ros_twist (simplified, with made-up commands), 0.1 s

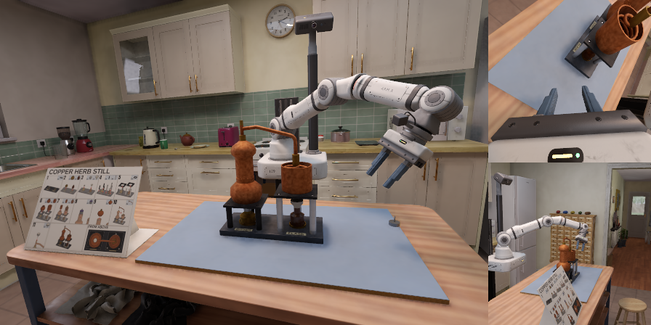R 634 345 202, 1 -56 -83, -71 -59 39, 48. Base. Camera 1360 196 402, -93 -30 -20, -29 95 -7

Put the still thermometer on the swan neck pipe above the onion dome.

twist: {linear: {x: -0.130, y: 0.137, z: -0.070}, angular: {x: -0.51, y: -0.73, z: -0.24}}
gripper: {position: 0.048}
cmd_vel: {linear: {x: 0.000, y: 0.000}, angular: {z: 0.00}}
